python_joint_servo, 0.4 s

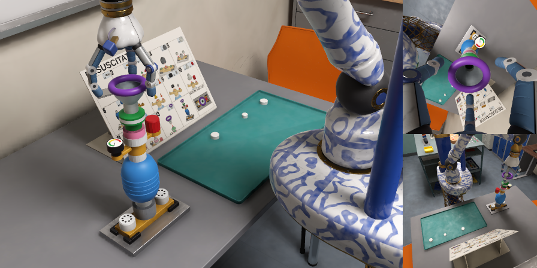R joints -65 27 -35 74 15 84 25, 430 326 390, 0 0 -100, 99 10 0, 105, tips 0 -61 146, 52 30 146, -53 31 146. Torso joints 521. Base. Camera -248 896 833, 54 -64 -55, -78 -63 -3
arm.servo_j([-1.126, 0.466, -0.617, 1.284, 0.269, 1.473, 0.430])
arm.gripper.move(0.105)
arm.move_thumb(0.000, -0.061, 0.146)
arm.move_index(0.052, 0.030, 0.146)
arm.move_middle(-0.053, 0.031, 0.146)
torso.move(0.521)
base.move(0.000, 0.000, 0.000)

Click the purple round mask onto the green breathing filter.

arm.servo_j([-1.124, 0.466, -0.616, 1.272, 0.269, 1.485, 0.432])
arm.gripper.move(0.107)
arm.move_thumb(0.000, -0.061, 0.147)
arm.move_index(0.053, 0.030, 0.146)
arm.move_middle(-0.054, 0.031, 0.146)
